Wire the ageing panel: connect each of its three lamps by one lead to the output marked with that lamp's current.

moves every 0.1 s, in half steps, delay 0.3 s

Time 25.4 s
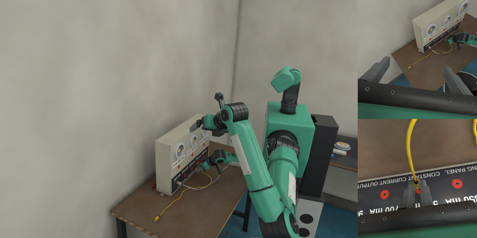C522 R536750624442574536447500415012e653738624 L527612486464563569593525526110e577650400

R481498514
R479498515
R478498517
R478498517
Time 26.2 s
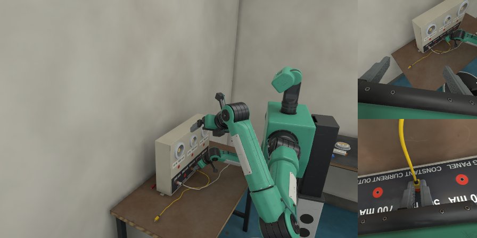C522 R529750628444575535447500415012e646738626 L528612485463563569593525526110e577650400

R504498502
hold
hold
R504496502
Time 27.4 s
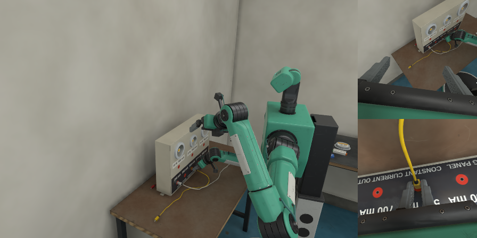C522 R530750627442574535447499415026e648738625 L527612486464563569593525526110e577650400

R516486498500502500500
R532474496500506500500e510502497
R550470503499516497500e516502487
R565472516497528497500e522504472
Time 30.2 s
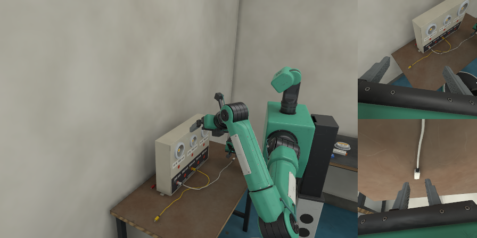C522 R609753677521584551408500538032e674737607 L527612486464563569593525526110e577650400

R504512512498502499500
R508526523
R509536521500502500500
R507538514
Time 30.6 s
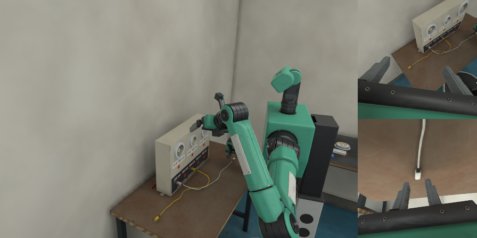C522 R610753678521584551408500538032e675737607 L527612486464563569593525526110e577650400

R503532508499502502500e508498501
R503524503
R502512501
hold
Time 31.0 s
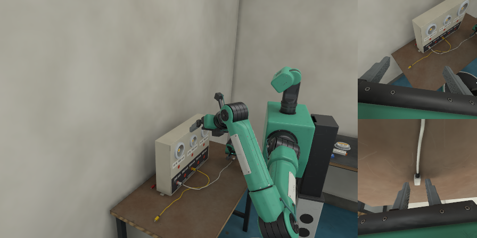C522 R611759681522584550408501540032e675736607 L527612486464563569593525526110e577650400

hold
R502504501498500499490
R502500501498500499468
hold
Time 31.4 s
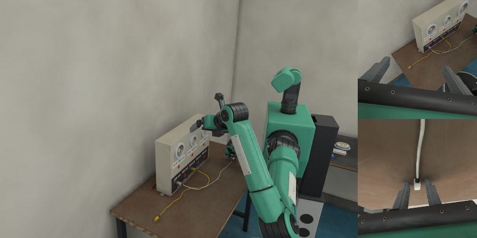C522 R611762682522584550409500541032e676736608 L527612485463563569593525526110e577650400

hold
hold
R502496501
R496482498500498500500
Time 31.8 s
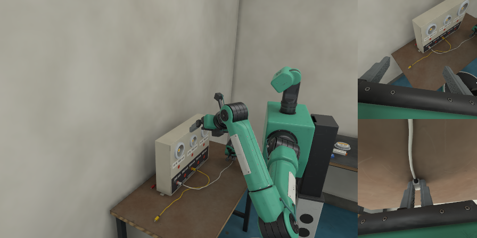C522 R610762682522584550409500540012e675736608 L527612486464563569593525526110e577650400

R490462492500494500500
R479448478500482500500
R466444467499472502500
R455446456499466502500e504500517
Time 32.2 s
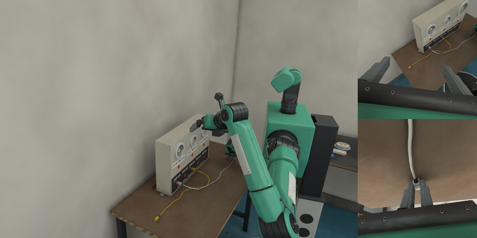C522 R610760682522584550408501539012e675736608 L527612486464563569593525526110e577650400

R448452448500462500500
R443458444500462500500
R438462440500462500500
R437464438500462500500e470506490
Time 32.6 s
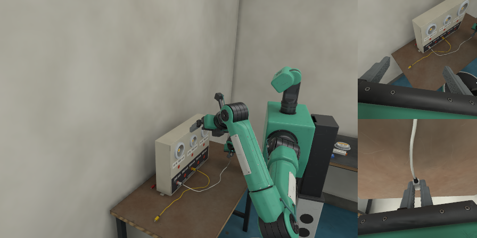C522 R602748673510584554402500519012e675736610 L527612485464563569593525526110e577650400

R438466436499462502500e458506450
R436468435499462502500e449506438
R432468434500462500500e453504461
R431470435500462500500e450500463
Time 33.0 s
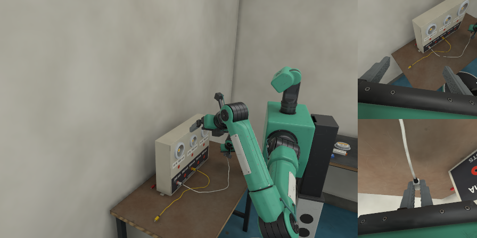C522 R590741662497584555400500494012e671737611 L527612486464563569593525526110e577650400

R432472438498462499500e453498468
R432472438497462501500e453500487
R432472440499464502500e455502505
R431476442499462502500
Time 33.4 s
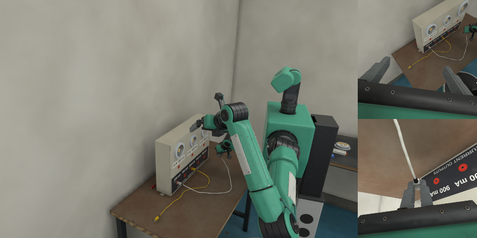C522 R573734646480584551407500463012e661738600 L527612486464563569593525526110e577650400

R432476444500462500500
R432476449500462500500
R432476455499462502500
R434480467497464501500
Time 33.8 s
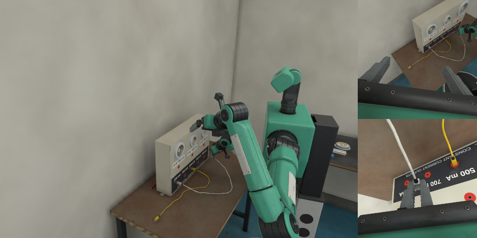C522 R558728633466584543421500438012e651738600 L527612486464563569593525526110e577650400

R438484477497468501500
R449488492499478502500
R464494505500488500500
R483496506
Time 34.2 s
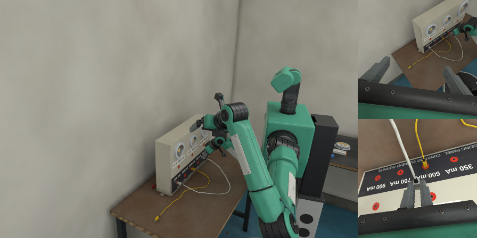C522 R543724624456584532441500420012e639737602 L527612486463563569593525526110e577650400

hold
R502498501499500502500
hold
hold
